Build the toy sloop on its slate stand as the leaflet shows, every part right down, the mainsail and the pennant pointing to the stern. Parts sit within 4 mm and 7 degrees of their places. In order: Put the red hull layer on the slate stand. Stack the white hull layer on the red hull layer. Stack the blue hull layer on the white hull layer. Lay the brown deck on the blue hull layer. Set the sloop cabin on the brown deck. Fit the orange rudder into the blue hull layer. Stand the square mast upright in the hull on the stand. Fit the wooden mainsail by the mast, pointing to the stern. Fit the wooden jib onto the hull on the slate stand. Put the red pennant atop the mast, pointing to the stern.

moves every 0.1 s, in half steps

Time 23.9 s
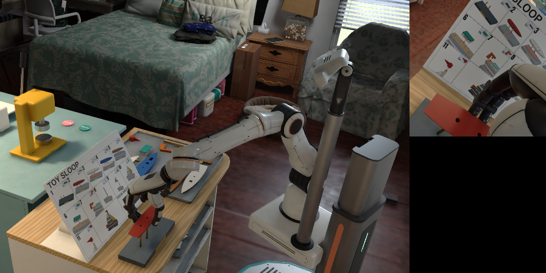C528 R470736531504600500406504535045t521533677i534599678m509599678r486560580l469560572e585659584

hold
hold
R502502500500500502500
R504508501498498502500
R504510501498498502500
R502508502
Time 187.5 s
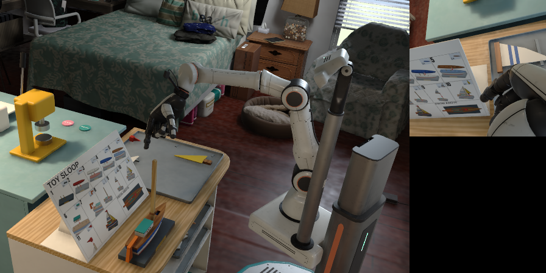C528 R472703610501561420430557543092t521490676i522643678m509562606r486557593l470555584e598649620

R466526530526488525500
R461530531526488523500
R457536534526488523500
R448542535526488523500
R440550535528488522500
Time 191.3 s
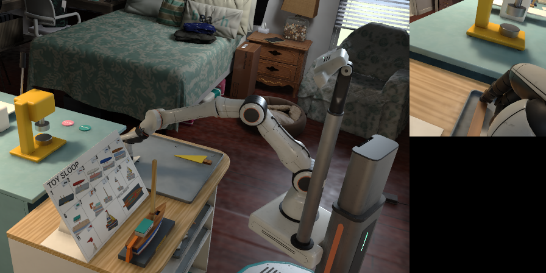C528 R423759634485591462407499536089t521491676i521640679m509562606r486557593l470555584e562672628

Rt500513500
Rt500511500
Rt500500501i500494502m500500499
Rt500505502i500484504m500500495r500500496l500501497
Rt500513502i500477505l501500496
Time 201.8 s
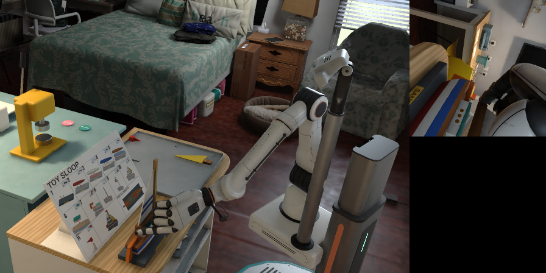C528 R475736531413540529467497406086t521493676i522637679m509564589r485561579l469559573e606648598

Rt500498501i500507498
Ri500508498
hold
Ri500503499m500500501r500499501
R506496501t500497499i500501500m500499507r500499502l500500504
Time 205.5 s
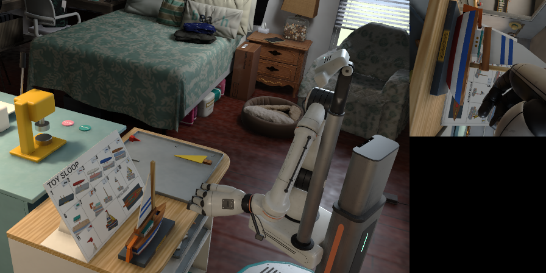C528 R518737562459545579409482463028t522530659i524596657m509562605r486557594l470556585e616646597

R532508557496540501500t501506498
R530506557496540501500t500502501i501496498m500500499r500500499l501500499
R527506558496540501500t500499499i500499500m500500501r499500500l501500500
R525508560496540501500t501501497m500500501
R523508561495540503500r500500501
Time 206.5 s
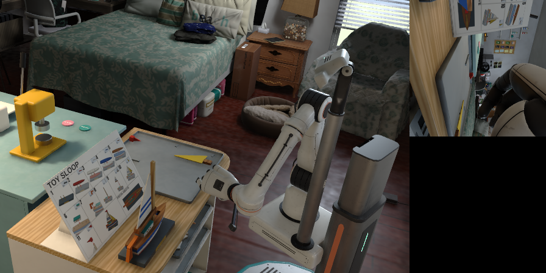C528 R533742594518555581409479534019t524538655i524595656m509562605r486557593l470556584e610648595

R510506565496538501500
R509506567496538501500
R507506569495538503500
R505506570495538503500
R502506572495538503500
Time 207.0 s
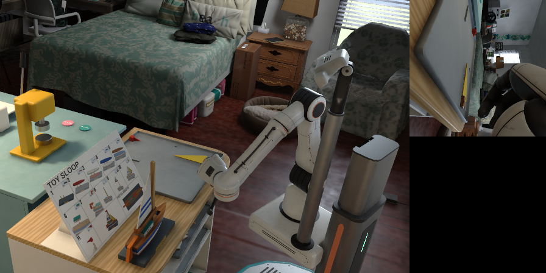C528 R536744612544560566427481566018t524539655i524595657m509562606r486557594l470556584e604648597

R502506572495536503500
R498506573495536503500
R498506571495536503500
R496506575495536503500
R496506575495536503500
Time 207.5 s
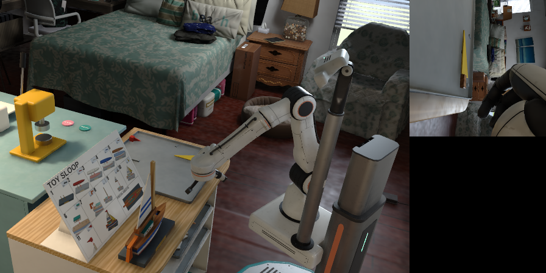C528 R536747630562565543455484588018t524539655i524595657m509562606r486557594l470556584e597650602

R491506576495536503500
R491508576495536503500
R489508577496536501500
R489506577496536501500
R487506577495536503500
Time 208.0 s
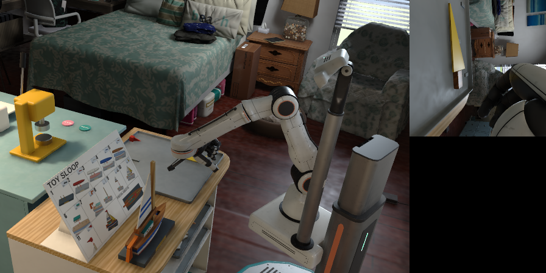C528 R533749649572568515490490599018t524539655i524595657m509562606r486557594l470556584e585654610

R487506577495536503500
R485508579495536503500
R483508578495536503500
R481508576497534504500
R484510570498530502500
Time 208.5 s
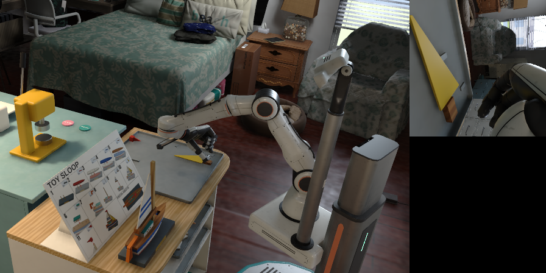C528 R528751666571570488522494597018t524539655i524595657m509562606r486557594l470556584e572663623

R491520547498520502500
R496526522500510502500
R501516504
R502506500
hold
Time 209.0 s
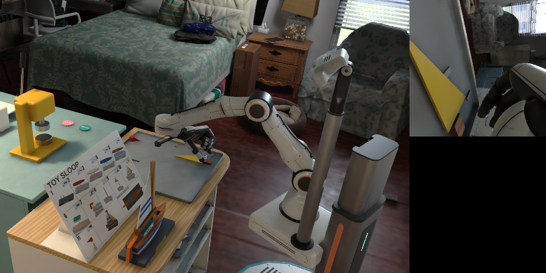C528 R526756673569570480532496595018t524539655i524595657m509562606r486557594l470556584e567668628

hold
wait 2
R504496499
R505496497
hold
hold
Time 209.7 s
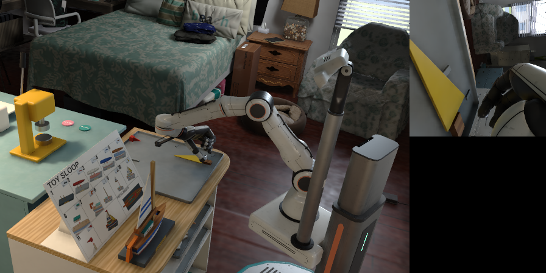C528 R527756672569570481531496595018t524539655i524595657m509562606r486557594l470556584e568667628

hold
R502512500
R504526499
R504534501
R502532500500500500500
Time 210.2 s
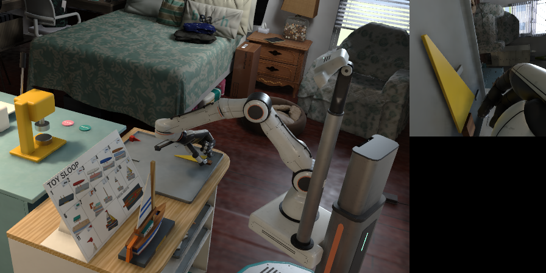C528 R527762672569570480531496595018t524539655i524595657m509562606r486557594l470556584e566669628

R502524500
R502516498
hold
R504504501t502500501
hold
Ri500499500
Rt503502501i500497500
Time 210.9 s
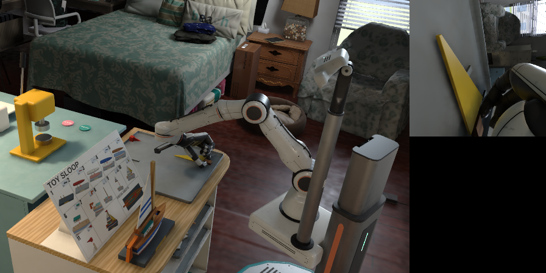C528 R526764672569570480531496595018t522539654i524595657m509562606r486557594l470556584e565670629

Rt503504501i501495500
Ri501495500
Ri501494500
Ri500494499
Ri500494499
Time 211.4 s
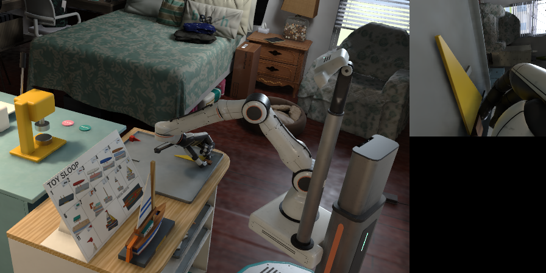C528 R526764672568570480531496595014t522540655i524590657m509561606r486557594l470556584e565670629

Rt502499500i501494499
Ri501494499
hold
Ri501494499
hold
hold
Ri501494499
hold
Ri501494499
Ri501494499
hold
Ri501493499
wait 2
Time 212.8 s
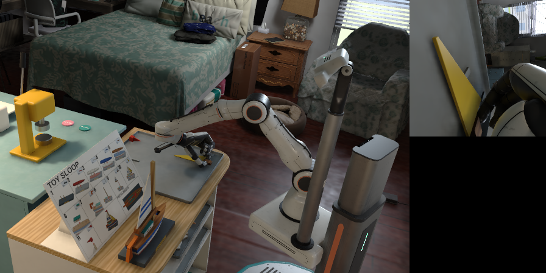C528 R526764673569570481531495595013t523539655i525584658m509561606r486557594l470556584e565670629

Ri501493499
hold
Ri501493499
Ri501492498
hold
hold
Ri501492498
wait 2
Rt501506499i501495497r500500499
Rt502509498i502492495m500500496r500501496l500500498
Rt502512497i502488494m500499495r500500496l501501496
R503504494r500500496
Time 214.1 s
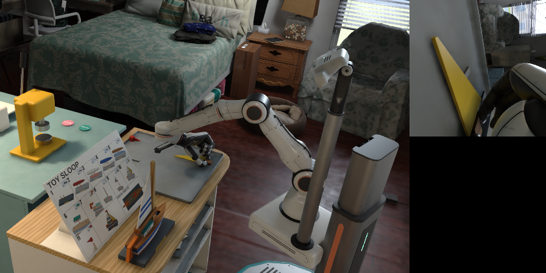C528 R526764673569570481531495595008t523543654i525583657m509561602r486557590l470556581e565670629

R503500494m500500495r500500496l501501496
R503494496m500500495r500500496l501501497
R503484496r500501496l501501497
R502476498t501508497i502491496m500500496r500501496l500501497
R502472498t500505498i501494497m500500496r500501496l500501497
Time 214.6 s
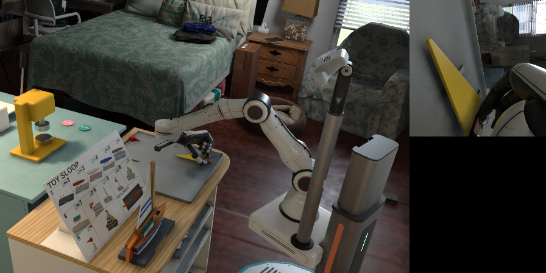C528 R526761672569570481531496595008t524542655i526582658m509561595r486558584l470558576e566669628

R502474500m500500496r500501496l500501497
R502484500m500501497l500501497
R504494501m500502498r499502498
hold
hold
R497498495505502505500
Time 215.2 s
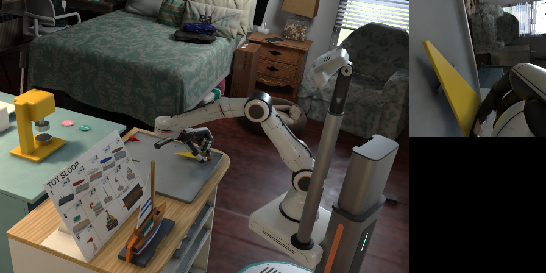C528 R526758672569570480531496595009t524542655i525582657m509563591r486560581l469559573e567668628

R488494487510506512500
R479492482517508520500
R472492478520508524500
R470492476521510527500t501506498m500501499
R469492473523510527500i501495498r500501499
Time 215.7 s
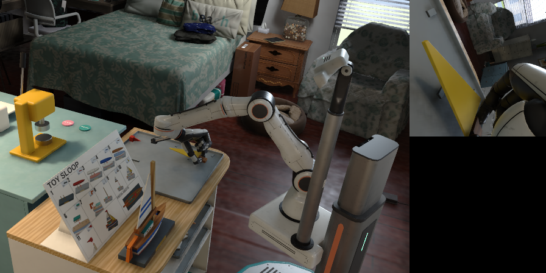C528 R519757668554583488539488591010t524542655i525582657m509563590r486560581l469559573e569666624

R470492474523512527500i501494498
R470494474523512529500t501507497i501493497
R470494474521510529500t501508497
R469492473521510527500t501509497i502491496
R470494474523510527500t501508497i502492496m500500499
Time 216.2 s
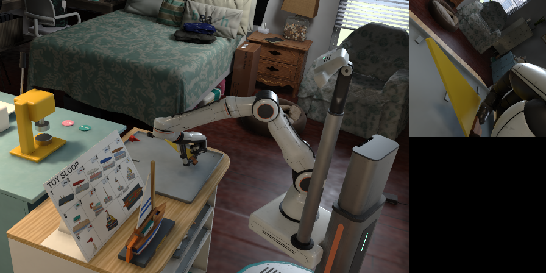C528 R508757661530595503553481583010t524542655i525582658m509564590r486561580l469559573e572663618

R470494474523510529500
R471494472521510529500
R469494473521512529500t501507498i501494497
R470496474521512527500t501508497i501493496
R469496473523510527500i501492496
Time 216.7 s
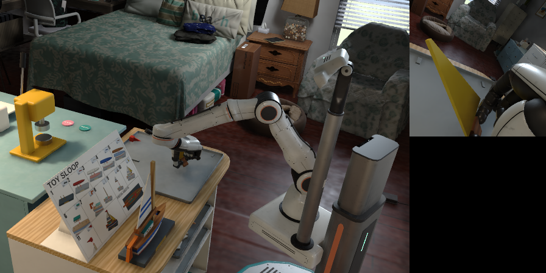C528 R499756655508598520565480573010t524542655i526582658m509564589r486561580l469559573e572662613

R469498473523510527500
R470498474521510529500t501507497i501494497
R470498474521510529500t501508497i501493497
R469498473521510527500i501492496
R469498473521510527500t501509497i501491496
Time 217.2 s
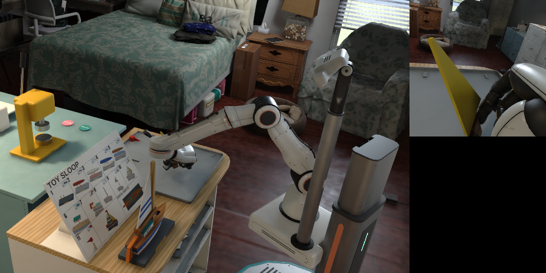C528 R489755649486590541577484562010t524542654i526582658m509564589r486561580l469559573e569664607

R469498473523510527500t501510496i502490495
R469500473523510527500
R467502473523510529500
R470506476521510527500
R476510479518508522500
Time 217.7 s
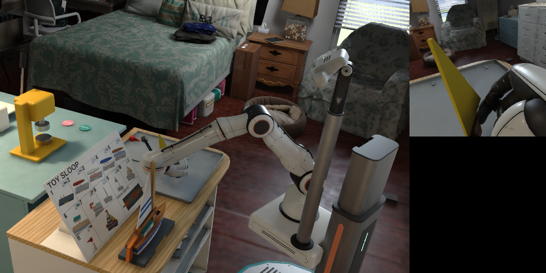C528 R478755642470572563587493549009t524542654i526582658m509564589r486561580l469559573e563671600

R484522487511504514500
R494528497
R502520500
R504506501
hold
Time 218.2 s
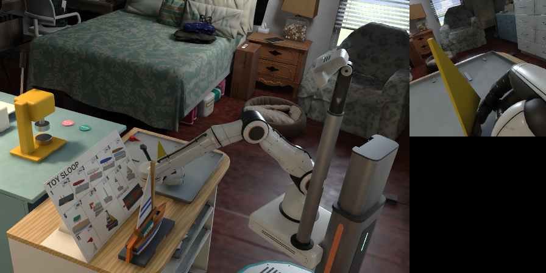C528 R475760640467566567588496547009t524542654i526582658m509564589r486561580l469559573e559675598

Rt501507497i501493497r500501499
Rt501505498i501495498
R502500500498500500500m500500501
R502500500496502499500r499500500
R502500500494502501500i500495498
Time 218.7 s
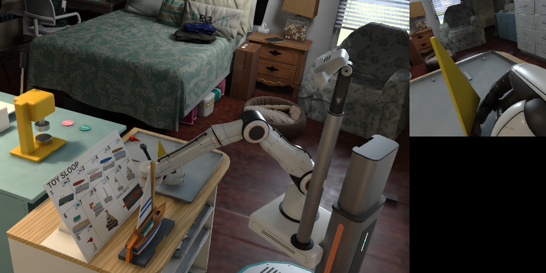C528 R475760640467567567588497547010t524542654i526582658m509564589r486561580l469559572e559675599

R502502502494502501500
R502502502494502499500
R502502502496502499500
R502502500498502500500
R502504500
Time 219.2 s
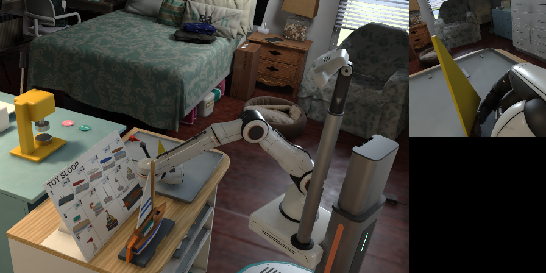C528 R475761641468570564589498546010t524542654i525582658m509564590r485561580l469559573e559676599

hold
hold
Rt500504499i501496499
Rt500501500i500499500
Rt500499500i500501500
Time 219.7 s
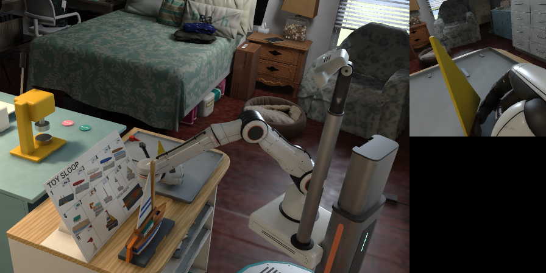C528 R475762641469570564589498545010t524541654i525582658m509564590r485561580l469559573e559676599

Rt500499500
Rt500498500i500502500
Rt500498500i500503500
Rt500495499i499507499m500499502r500499502l500499502
Rt499494500i498511498m500499508r500500505l500499504
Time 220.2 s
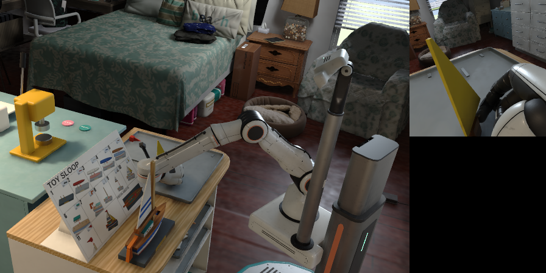C528 R475762641469570564589498545016t524538654i525587658m509563590r485561580l469559573e559676599

Rt500497500i499508499m500499508r500499506l500498504
Rt500501501m500500509r501495506l502496505
R502496498t500504500m500499508r501496506l502498505
R506488491t500504500r500499507l501500503
R509480483m499500504l501500503
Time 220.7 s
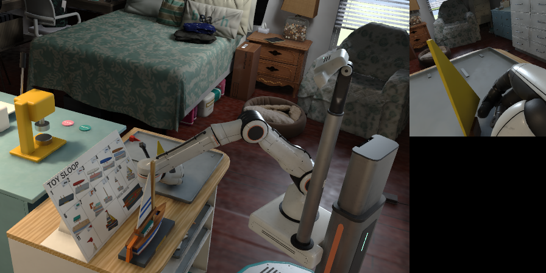C528 R475761640469570564589498545019t524538654i524595657m509561604r486556590l470556581e559675599

R512476482r500500503l500500503
R509480483r500500501
R506488489l500500502
hold
hold
hold
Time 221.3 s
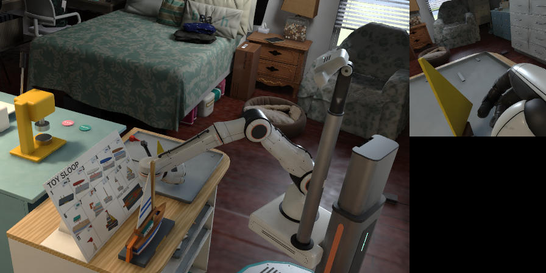C528 R477757636469570564589498545018t524539654i524595657m508562605r486557594l470555584e561673598

hold
R506492499498494498500t500504500i500495499
R510484500499486496500
R515476499497476493500
R517472497496470491500t500500499i500499499
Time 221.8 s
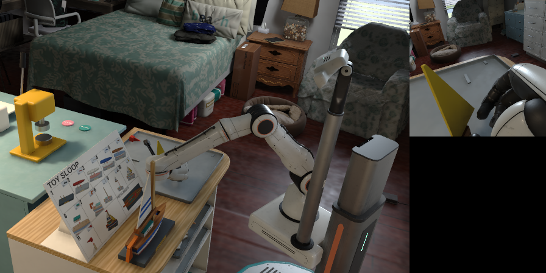C528 R478755636465572560584496554013t524542654i524591656m508562605r486557594l470555584e566669598

R519468498496468489500t501502499i501496499m500500497r500501497l501501498
R516466499496466489500t500501500i500498500m500500501r500500501l501500501
R514466501496466489500t500501500i500497499m501500500r500500499l501500500
R512466500496466489500t500500501i500500501m500500502r500500502l500500501
R510468502496468489500t500502500i500498500m500501500r500500499
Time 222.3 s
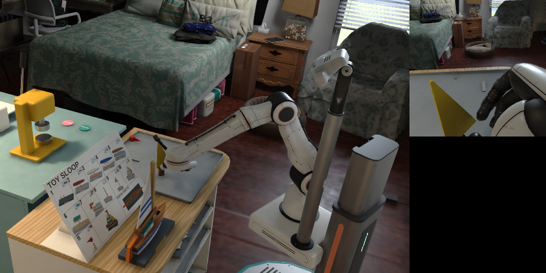C528 R481746635455579542558491581011t524544654i525589656m509561605r486557593l470556584e583656602

R507468504496468489500t500500501i500500501m500500501r500500501l500500501
R505466505496466489500
R503466505496466489500i500501500m500500501
R501466504496466489500
R501468506496466491500
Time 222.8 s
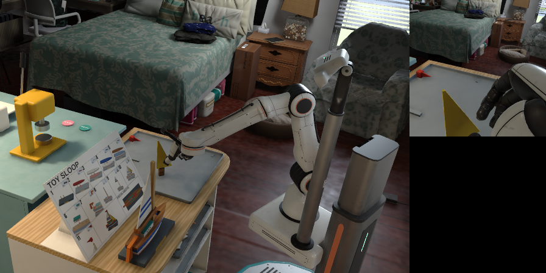C528 R481738635453585524528489595011t524544655i525590657m509562606r486557594l470555585e598649606

R498468508496466491500
R496466507496466489500
R492466509498468489500
R490468510496466491500
R488468510496466491500
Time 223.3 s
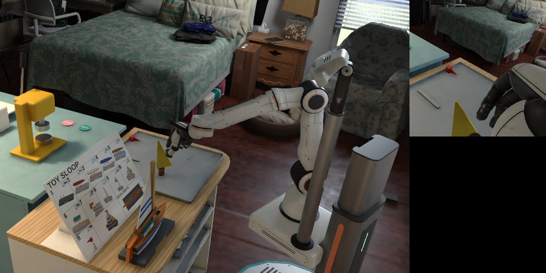C528 R479730636457590506495491600011t524544655i525590657m509562606r486557594l470555585e610646611

R488466510496466491500
R486468509496466489500
R484466511496466489500
R480468510496466491500
R482472511495468493500
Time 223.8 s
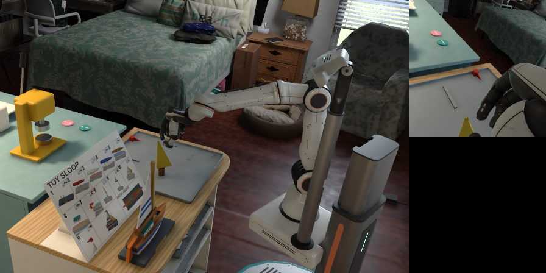C528 R475722637467594490463497593011t524544655i525590657m509562606r486557594l470555585e614645612

R482484511495472493500
R484502509497478495500
R493522507498488498500
R501530504
R504520501
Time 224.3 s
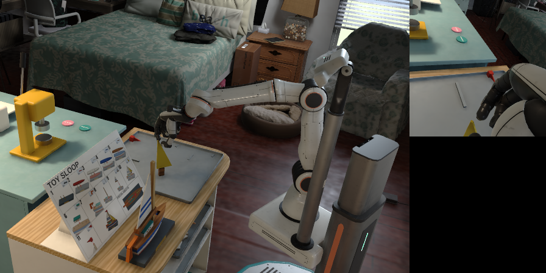C528 R472725639473595485450500587011t524544655i525590657m509562606r486557594l470555585e611646614

hold
hold
R504500501
R502502500
R502514502
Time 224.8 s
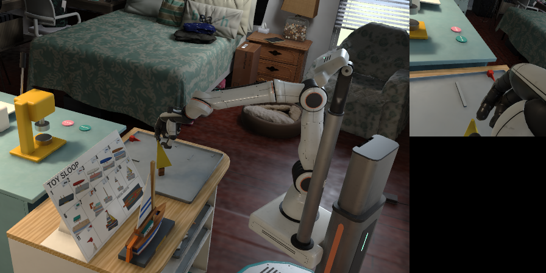C528 R472726639472595485450500587011t524544655i525590657m509562606r486557594l470555585e611646614

R502530502
R502538502
R502538502
R502528502
R502516500
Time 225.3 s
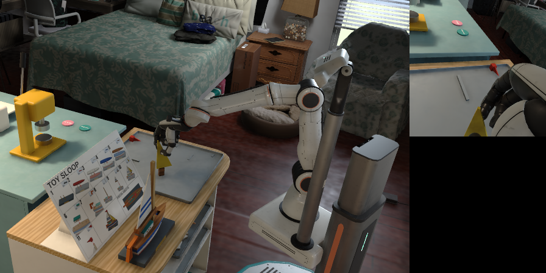C528 R471735639472595485450500587011t524544655i525590657m509562606r486557594l470555585e609646614

R504506501
R504502501
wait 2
Rt500506500i500495500
hold
Ri500495500
